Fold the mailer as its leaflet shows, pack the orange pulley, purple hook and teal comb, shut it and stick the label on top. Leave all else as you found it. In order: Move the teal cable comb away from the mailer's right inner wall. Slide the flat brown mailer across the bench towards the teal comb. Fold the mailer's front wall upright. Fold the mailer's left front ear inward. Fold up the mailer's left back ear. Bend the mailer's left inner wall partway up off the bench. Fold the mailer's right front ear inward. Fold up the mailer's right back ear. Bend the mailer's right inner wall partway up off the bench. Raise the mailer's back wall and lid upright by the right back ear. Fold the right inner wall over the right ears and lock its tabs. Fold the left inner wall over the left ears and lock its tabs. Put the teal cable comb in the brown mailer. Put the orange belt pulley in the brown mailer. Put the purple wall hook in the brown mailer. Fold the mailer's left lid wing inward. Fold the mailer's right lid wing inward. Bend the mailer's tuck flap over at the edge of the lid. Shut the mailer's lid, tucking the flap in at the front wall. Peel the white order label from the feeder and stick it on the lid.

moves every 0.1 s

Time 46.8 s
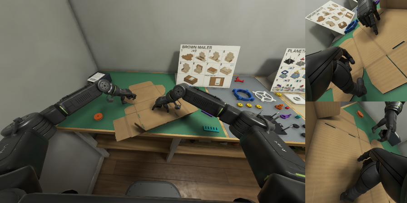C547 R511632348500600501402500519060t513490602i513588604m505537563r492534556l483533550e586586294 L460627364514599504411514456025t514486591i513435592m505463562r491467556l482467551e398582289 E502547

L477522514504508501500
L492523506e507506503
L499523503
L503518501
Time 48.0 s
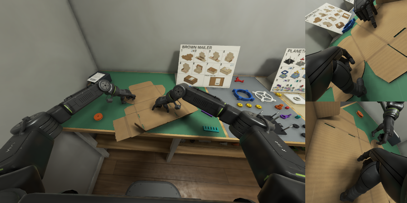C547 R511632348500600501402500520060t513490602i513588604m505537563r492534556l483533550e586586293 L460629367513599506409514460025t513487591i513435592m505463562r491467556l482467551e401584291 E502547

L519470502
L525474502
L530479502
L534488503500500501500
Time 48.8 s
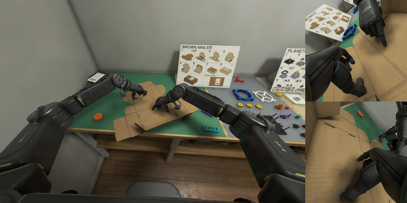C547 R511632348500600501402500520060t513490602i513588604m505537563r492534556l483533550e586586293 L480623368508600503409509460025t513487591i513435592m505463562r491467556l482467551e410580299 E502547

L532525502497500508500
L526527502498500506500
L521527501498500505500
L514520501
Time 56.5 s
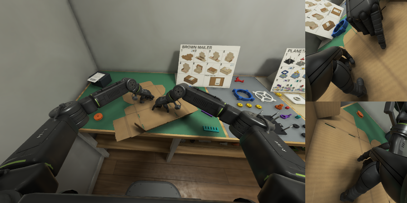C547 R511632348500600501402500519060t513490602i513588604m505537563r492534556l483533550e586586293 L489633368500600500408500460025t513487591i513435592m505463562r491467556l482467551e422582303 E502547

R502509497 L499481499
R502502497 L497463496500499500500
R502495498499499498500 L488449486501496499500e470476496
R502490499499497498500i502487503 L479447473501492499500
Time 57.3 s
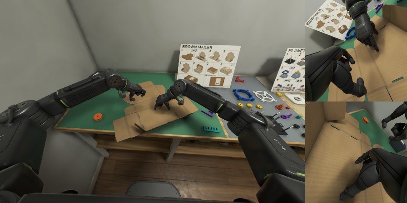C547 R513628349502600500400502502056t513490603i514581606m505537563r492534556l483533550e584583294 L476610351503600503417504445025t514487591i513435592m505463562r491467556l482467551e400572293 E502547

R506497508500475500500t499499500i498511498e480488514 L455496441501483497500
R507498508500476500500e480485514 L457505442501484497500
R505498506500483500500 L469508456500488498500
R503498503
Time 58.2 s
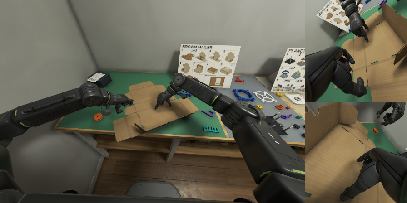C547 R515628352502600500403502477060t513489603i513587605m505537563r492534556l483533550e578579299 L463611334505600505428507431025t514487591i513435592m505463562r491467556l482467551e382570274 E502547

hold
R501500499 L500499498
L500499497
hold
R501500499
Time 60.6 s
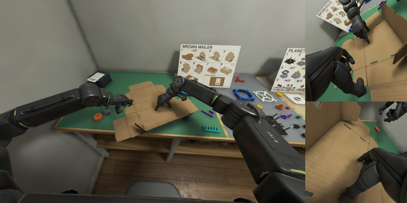C547 R515631352501600500403501477061t513489603i512587604m505537563r492534556l483533550e578579299 L463611333505600505428507431025t514487591i513435592m505463562r491467556l482467551e382569274 E502547

R500508498500502499500i501502499
R499507498500504499500
R498507497500508499500i502503499
R496507496500512498500i501503499
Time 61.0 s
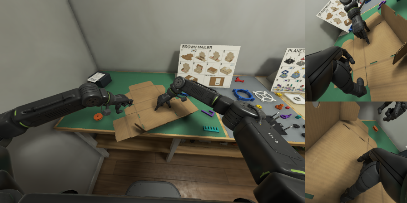C547 R515632352500600500402500480061t511488603i513587604m505537563r492534556l483533550e578579299 L463611334505600505428507431025t514487591i513435592m505463562r491467556l482467551e382570274 E502547

R495507494500515498500t502502501
R494507494500516498500t503502501i500504499
R494507494500517498500i500505498
R494507494500517498500t503502501i499505498
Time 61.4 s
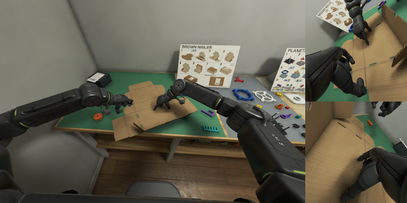C547 R513632351500600500400500494061t511489603i514588604m505537563r492534556l483533550e582580298 L463611334505600505428507431025t514487591i513435592m505463562r491467556l482467551e381570274 E502547

R494507494500517498500
R494506494500517498500t505502501
R494506494500516499500
R495506495499515499500t506503502i498500500
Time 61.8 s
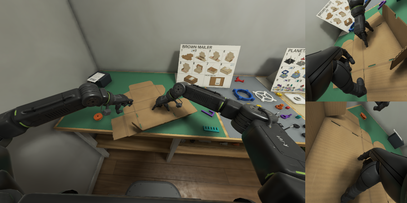C547 R511632349501600500401501514064t511488603i514591603m505537563r492534556l483533550e586579296 L463611334505600505428507431025t514487591i513435592m505463562r491467556l482467551e382570274 E502547

R497509497t506504501i498499500
R498511499499504499500t507504502
R500514501500500498500i498499500
R500517502499498498500t507504502i498498500
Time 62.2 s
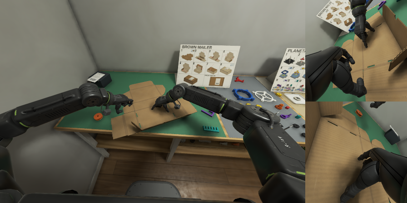C547 R511632349500600500402500521064t512487602i514591603m505537563r492534556l483533550e586580296 L463610334505600505428507431025t514487591i513435592m505463562r491467556l482467551e382570275 E502547

R500517502t506505502i497497501
R501517501499499498500t505506502
R501517501t504507502
Rt504508503i497496501
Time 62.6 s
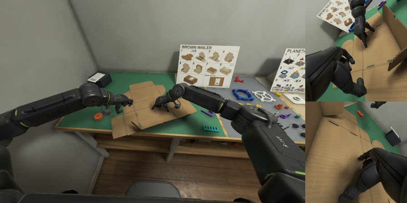C547 R511632350500600501402500518066t514486602i513591603m505537563r492534556l483533550e585580297 L463611334505600505428507431025t514487591i513435592m505463562r491467556l482467551e382570275 E502547

Rt503509503
Rt503510503i498495501
R500515501498501496500t502510503 L497504513501501499500t499505501i499495501
R499512501498501494500t502511503i498494502 L493509532502502497500t499510507i499489508
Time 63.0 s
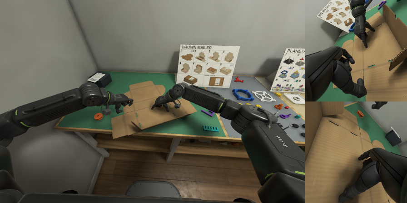C547 R511632350501600500402501518065t514487603i513592602m505537563r492534556l483533550e585580297 L463611336506600506427508432029t513489592i513432593m505463562r491467556l482467551e382570276 E502547

R497508501498502492500i498493502 L489515550504503496500t499513511i499488512
R496505501498502490500t501511503 L486518561505503495500t501510511i500492510
R494502500498501489500i498491503 L484520565505503494500t500505506i500496505
R495500500497501488500t500505501 L484520565506503494500e521512522
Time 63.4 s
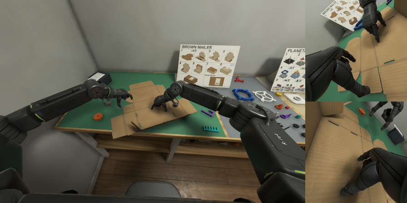C547 R509631350507600499402507519053t515497605i513588604m505537563r492534556l483533550e584578298 L459616354512599509426515435047t513501604i512420605m505463562r491467556l482467551e386573280 E502547

R496500500497501489500t498496499i498493502 L484520564506504494500t499501500
R498501500498501491500t497492498 L485521562506503494500t500501500
L488524551505503495500
Rt499496499i499498500 L493527533504501497500
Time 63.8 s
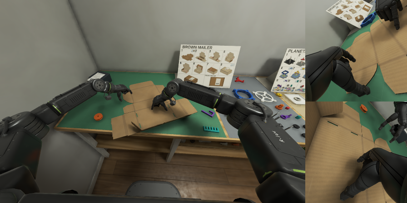C547 R509630349513599497403514519058t513491604i512586605m505537563r492534556l483533550e581576299 L455623372519597513424523439048t513502604i512420605m505463562r491467556l482467551e395579287 E502547

Ri499499500 L497525517
R502505499i499499500 L500520507
Ri499500500 L501513503
L501509501
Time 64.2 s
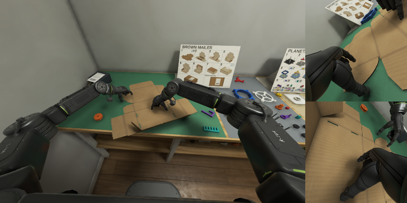C547 R509630349514599497403514519060t513490603i512587604m505537563r492534556l483533550e581576299 L454629375519597515424524439048t513502604i512420605m505463562r491467556l482467551e399583289 E502547

Ri499499500 L503506502
L505506505
Ri500498500 L508506510
Ri501497501 L510505515
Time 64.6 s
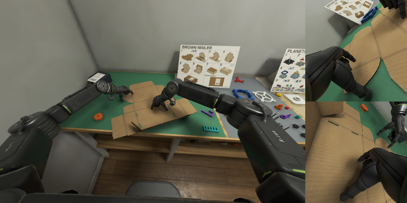C547 R509630350514599497403514519060t513490603i511587604m505537563r492534556l483533550e581576300 L455630378518597515424523439053t515507603i512420605m505463562r491467556l482467551e400583291 E502547

L511505518t498495501
Ri501496501 L512505520t497493501
Ri501495501 L512505520t496491501
Ri501494502 L513505520t495489501
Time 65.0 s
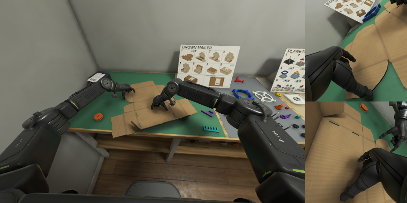C547 R509630350514599497403514519059t513490603i511586604m505537563r492534556l483533550e581576300 L458630383518597514424523439054t516508603i512420605m505463562r491467556l482467551e407583295 E502547

Ri502493502 L514505520t495488501
Ri503493502 L515505520t494487500
Ri504493502 L515505519t494488500
Ri504493502 L515505518t494488500
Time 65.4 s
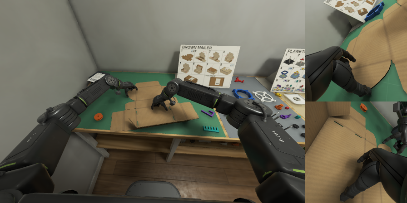C547 R509630350514599498403514520058t513490603i511584605m505537563r492534556l483533550e581576300 L462630389518597514424522439049t514503604i512420605m505463562r491467556l482467551e415583300 E502547

L515505517
Ri504493502 L515505516t494491499
R502508499500499502500 L512504512
R503511499501499509500 L507501507
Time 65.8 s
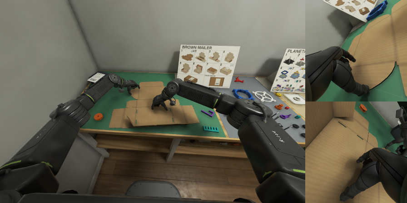C547 R509630350512599498403512519057t513490603i513582606m505537563r492534556l483533550e581576300 L466630394518597514424523439045t512499604i512420605m505463562r491467556l482467551e423582304 E502547

R504514498502499512500 L503498503t495495500
R504517498 L500494500t496497500
R503519498 L498484498t496498500
R502521498 L495470497t498498500e482487498
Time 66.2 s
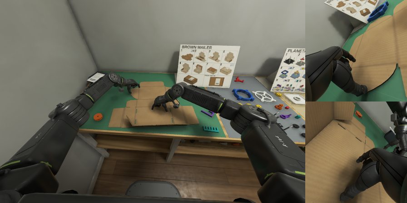C547 R509632350499600501402499519058t513490603i513583605m505537563r492534556l483533550e585580296 L466627394518597515424524439043t509497603i512420605m505463562r491467556l482467551e422581304 E502547

R501522498499500497500 L494467497t501501500
L496477498t503505500
L498489500t504505500
hold
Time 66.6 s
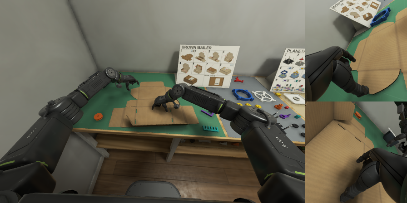C547 R509632351498600501402497520058t512489603i513583605m505537563r492534556l483533550e585581297 L465619394519597515424524439047t512501604i512420605m505463562r491467556l482467551e418577304 E502547

hold
hold
Ri503493501
hold
L499502502
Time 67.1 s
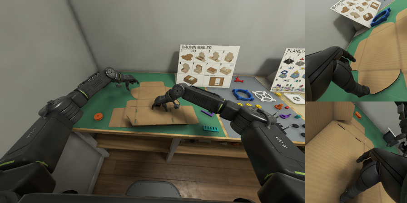C547 R509632351497600501402497520059t512488603i513582605m505537563r492534556l483533550e585581296 L465619394519597515424524439048t512502604i512420605m505463562r491467556l482467551e418577304 E502547

Ri502493502 L499502504
Rt501502501
L499502503
hold
R500521498t501502501
hold
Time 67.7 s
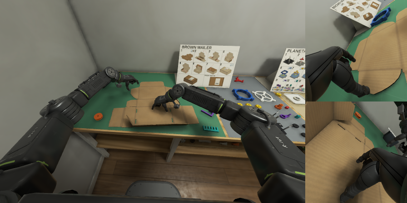C547 R509632351497600501402497519058t512489603i513582606m505537563r492534556l483533550e585581296 L464619394519597515424524439048t512502604i512420605m505463562r491467556l482467551e419577305 E502547

hold
Rt501503501
Ri502494501
Rt502503501
hold
hold
Rt502504501
Ri502493502
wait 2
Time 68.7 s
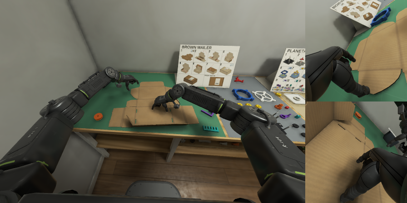C547 R509632351497600501402497519059t512488603i513582606m505537563r492534556l483533550e585581296 L464619394519597515424524439048t512502604i512420605m505463562r491467556l482467551e419577305 E502547

Rt503505502
hold
Ri503494501
Ri503495501
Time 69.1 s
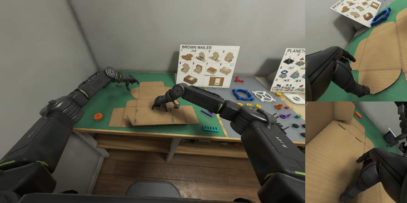C547 R509632351497600501402497519058t512489603i513582606m505537563r492534556l483533550e585581296 L464619394519597515424524439048t512502604i512420605m505463562r491467556l482467551e418577305 E502547

Rt503505501 L498502492499499501500t500498497i500504494
L495505471497496503500t500492492i500510488
Ri502495501 L493507450496494504500t500489487i501510487
L492509434495492505500t500489490i501508492
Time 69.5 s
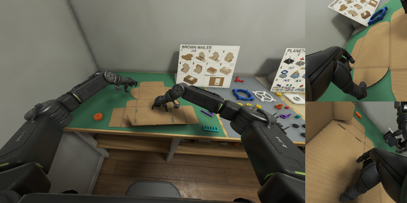C547 R509632351498600501402498519059t513489603i513583605m505537563r492534556l483533550e585581296 L463620385514598514426520435032t513492594i513431593m505463562r491467556l482467551e410577300 E502547

Rt502506501 L493510427494492505500t500495500i501503500r500500499l500500499e442489461
Rt502507502 L493510425493492505500t500502500i500499500r500499500e450487462
Ri502494502 L495509426493493504500t500497498i500502499
Rt503506501i502493501 L497509428494495504500t501486494i502512495m500500498r500500499l500500499
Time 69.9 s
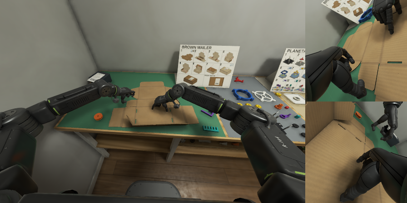C547 R509632351498600501402498519059t512489603i513583606m505537563r492534556l483533550e585581297 L461622361508599509432512428026t513488592i513434592m505463562r491466555l482467550e392574288 E502547

Rt503505501i502493502 L500509432494497504500t500501498i500502499m499500500r500501500l500501500
L504509436495499503500t500501499i500499500
Rt503504501 L510510443496500502500t500505501i499495502m500500501r500500501
Ri502493501 L518512453497500501500
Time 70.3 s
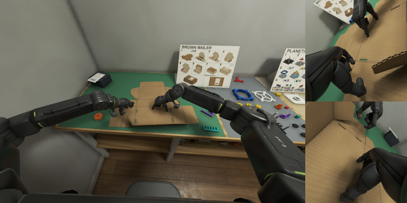C547 R509632351498600501402498519058t512489603i513583606m505537563r492534556l483533550e585581297 L462625340504600506433507426024t513486590i513435591m505463562r491467556l482468550e385574279 E502547

L526513469495500499500
Ri502494501 L534512491490501496500
L540508506485501492500e526508529
L545503508483501489500
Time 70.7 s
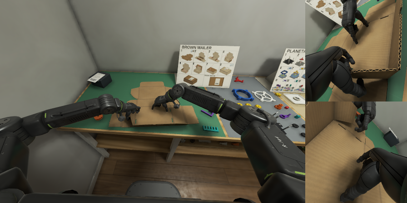C547 R509632351498600501402498519059t512489603i513583605m505537563r492534556l483533550e585581297 L473628336509599495432502426025t513487591i513435592m505463562r491467556l482468550e388577282 E502547

L544499503484500488500
Ri502493502 L540499495488500489500
Ri502492502 L530499493491500491500
L518500494
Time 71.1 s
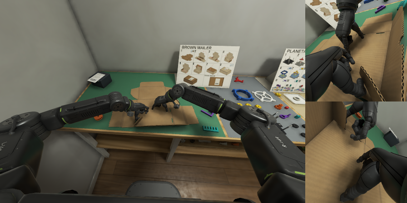C547 R509632351498600501402498519058t512489603i513583605m505537563r492534556l483533550e585581297 L485628334519597482432500426025t513487591i513435592m505463562r491467556l482468550e395580289 E502547

hold
hold
Lt501499499
Rt504504500
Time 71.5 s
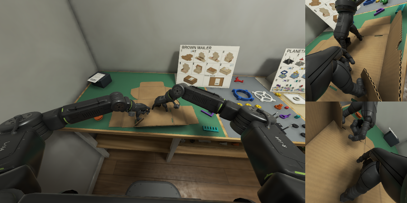C547 R509632351498600501402498519058t512489603i513583605m505537563r492534556l483533550e585581297 L487627333521596480432500426025t513487590i513435592m505463562r491467556l482468550e396580289 E502547

hold
Lt501500500
Rt506504501i503492502
hold
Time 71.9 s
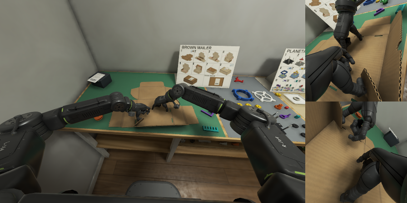C547 R509632351498600501402498519059t513489602i513583605m505537563r492534556l483533550e585581297 L487627333521596481432500426024t514486590i513435592m505463562r491467556l482468550e396580289 E502547

Rt505504501
Rt503504500 Lt500501500
Ri502493501
hold
Rt503504501 Lt501500501
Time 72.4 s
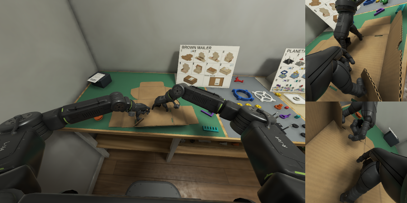C547 R509632351498600501402498519059t513489601i513584605m505537563r492534556l483533550e585581297 L487627333521596481432500426025t514487590i513435592m505463562r491467556l482468550e396580289 E502547

hold
Rt503505502
Ri502492502
Rt504506502 Lt499500500
Ri502492502
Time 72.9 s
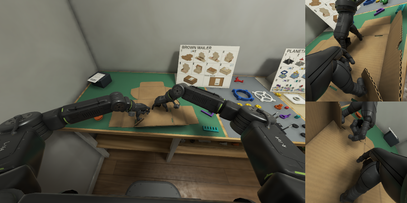C547 R509632351498600501402498519059t513489602i513583605m505537563r492534556l483533550e585581297 L487627333521596481432500426025t514487591i513435592m505463562r491467556l482468550e396580289 E502547

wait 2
Rt503505501
Rt503504500
hold
Lt500501499
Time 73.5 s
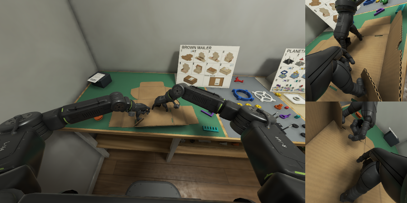C547 R509632351498600501402498519059t513489602i513584605m505537563r492534556l483533550e585581297 L487627333521596481432500426025t513487591i513435592m505463562r491467556l482468550e396580289 E502547

Rt504505501
hold
Lt502500500
hold
